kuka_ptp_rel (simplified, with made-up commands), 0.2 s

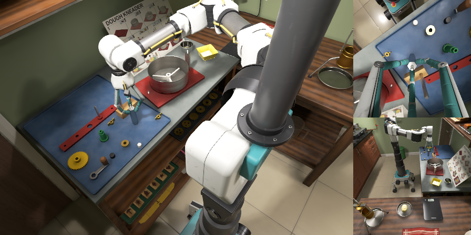R joints 85 39 -96 117 82 -84 49, 512 -102 939, 0 0 -100, 88 48 0, 22, tips 0 -17 200, 15 9 200, -15 9 200. Torso joints 422. Base. Camera -73 263 1677, 43 -47 -78, -77 -63 -5

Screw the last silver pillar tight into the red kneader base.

GRIP(5.2)
SET_thumb({thumb_x 0.0, thumb_y 2.1, thumb_z -2.7})
SET_index({index_x -4.8, index_y -2.5, index_z -3.2})
SET_middle({middle_x 3.8, middle_y -2.4, middle_z -3.2})
